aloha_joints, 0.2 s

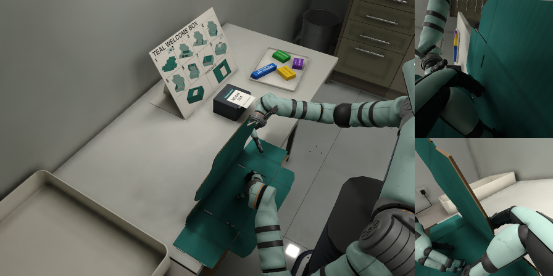R joints 45 29 -26 79 124 -72 26, 511 -27 923, -51 75 -42, 82 57 5, 81, tips 13 -11 103, 18 88 105, 3 86 106. L joints 28 32 -31 119 61 -73 -24, 464 71 856, 56 -2 -83, -7 100 -7, 64, tips 5 -1 103, 14 -78 105, 3 -77 105. Torso joints 232. Base. Camera 215 733 1860, 35 -58 -73, -86 -51 0
[0.494, 0.566, -0.536, 2.072, 1.069, -1.268, -0.414, 0.80, 0.005, -0.001, 0.103, 0.014, -0.078, 0.105, 0.003, -0.077, 0.105, 0.779, 0.508, -0.445, 1.378, 2.167, -1.263, 0.449, 1.00, 0.013, -0.011, 0.103, 0.018, 0.088, 0.105, 0.003, 0.086, 0.106, 0.232, 0.000, 0.000, 0.000]

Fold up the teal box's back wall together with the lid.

[0.494, 0.557, -0.546, 2.037, 1.061, -1.258, -0.431, 0.77, 0.013, -0.002, 0.104, 0.018, -0.076, 0.106, 0.003, -0.077, 0.105, 0.791, 0.501, -0.445, 1.343, 2.195, -1.229, 0.535, 1.00, 0.013, -0.011, 0.103, 0.018, 0.089, 0.105, 0.003, 0.088, 0.106, 0.232, 0.000, 0.000, 0.000]
